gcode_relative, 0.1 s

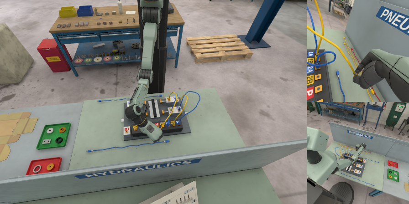R 731 59 161, -10 11 -99, 61 79 3, 0, tips 19 42 148, 22 68 150, 8 54 76, -14 52 68. Base. Camera 1132 63 1033, -62 -4 -79, -5 100 -1

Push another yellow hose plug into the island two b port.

G91 G1 X-14.1 Y3.2 Z2.2 A3.2 B4.1 C-2.4 S0.0
